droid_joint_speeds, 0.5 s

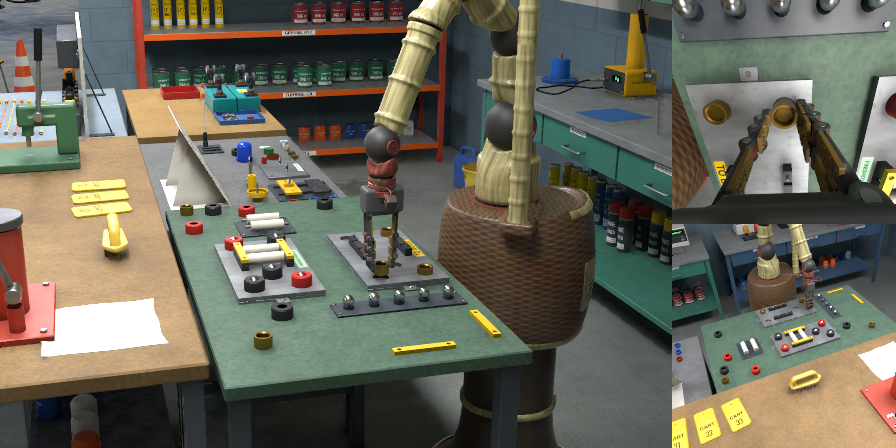R joints -55 1 40 113 -1 26 111, 262 331 53, 0 -1 -100, 82 57 -1, 36. Torso joints 248. Base. Camera -363 2380 832, 32 -90 -31, -94 -34 0

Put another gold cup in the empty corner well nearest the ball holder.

[-0.01, 0.03, 0.02, -0.01, 0.00, -0.04, 0.01, 0.79, 0.000, 0.000, 0.000, 0.000]
